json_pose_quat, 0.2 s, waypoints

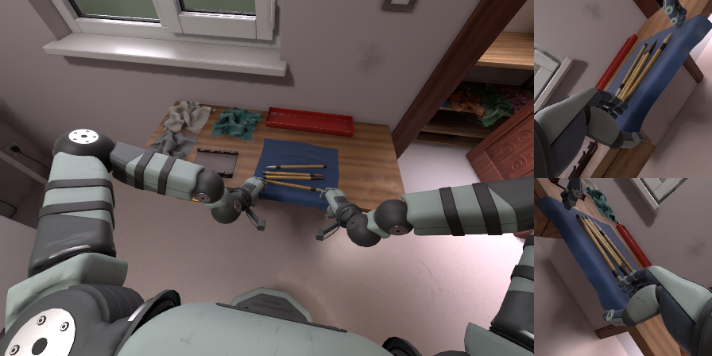R 446 -117 828, 21 8 -97, 94 24 23, 45, tips 12 10 105, 18 69 106, 3 68 105, -11 69 102. L 448 97 825, 23 -6 -97, -94 24 -24, 46, tips 12 -10 105, 17 -68 105, 4 -69 105, -11 -69 102. Base. Head 10 55. Camera 125 12 1407, 56 10 -82, 17 -98 0
{"right": {"position": [0.446, -0.117, 0.828], "rotation": [0.061, 0.607, 0.786, 0.097], "gripper": 0.045, "thumb": [0.012, 0.010, 0.105], "index": [0.018, 0.069, 0.106], "middle": [0.003, 0.068, 0.105], "ring": [-0.011, 0.069, 0.102]}, "left": {"position": [0.448, 0.097, 0.825], "rotation": [0.070, -0.610, 0.783, -0.096], "gripper": 0.046, "thumb": [0.012, -0.010, 0.105], "index": [0.017, -0.068, 0.105], "middle": [0.004, -0.069, 0.105], "ring": [-0.011, -0.069, 0.102]}, "base": [0.000, 0.000, 0.000], "head": [0.175, 0.961]}

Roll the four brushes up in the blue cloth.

{"right": {"position": [0.439, -0.116, 0.828], "rotation": [0.076, 0.586, 0.797, 0.125], "gripper": 0.046, "thumb": [0.012, 0.011, 0.105], "ring": [-0.011, 0.068, 0.102]}, "left": {"position": [0.439, 0.096, 0.823], "rotation": [0.086, -0.589, 0.795, -0.122], "index": [0.017, -0.069, 0.105]}}
